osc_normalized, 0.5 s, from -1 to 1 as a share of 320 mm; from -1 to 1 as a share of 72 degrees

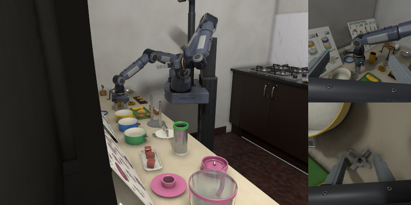R 489 231 17, 0 0 -100, 99 -17 0, 50. L 187 390 361, 89 -44 -13, -45 -90 0, 110. Base. Camera 209 1755 572, 3 -95 -31, -100 -2 -3

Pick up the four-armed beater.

[0.001, -0.002, -0.009, 0.000, 0.000, 0.000, 0.24, 0.000, 0.000, 0.000, 0.000, 0.000, 0.000, -1.00, 0.000, 0.000, 0.000]
